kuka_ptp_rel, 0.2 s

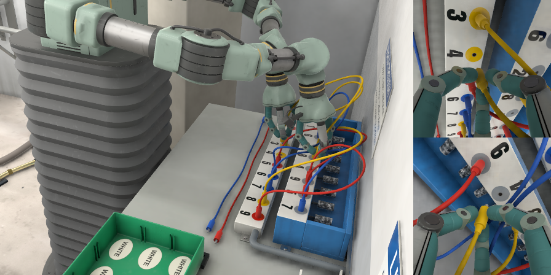R joints 85 8 -96 63 -132 87 97, 658 -39 156, 27 -2 -96, -41 90 -14, 13, tips 0 -14 146, 13 8 146, -12 7 146. L joints 79 27 -98 98 -138 81 93, 549 88 107, 26 -9 -96, 75 65 14, 12, tips 0 13 146, 13 -7 147, -13 -6 146. Torso joints 461. Base. Camera 675 -996 730, -27 81 -52, 94 33 4

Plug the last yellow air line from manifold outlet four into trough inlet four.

R: PTP_REL {A1 -1.05, A2 -0.26, A3 -0.10, A4 -0.91, A5 -0.27, A6 -1.03, A7 0.07}
R: GRIP(9.7)
L: PTP_REL {A1 -1.28, A2 -0.29, A3 -0.11, A4 -1.04, A5 -0.69, A6 -0.96, A7 0.06}
L: GRIP(0.0)
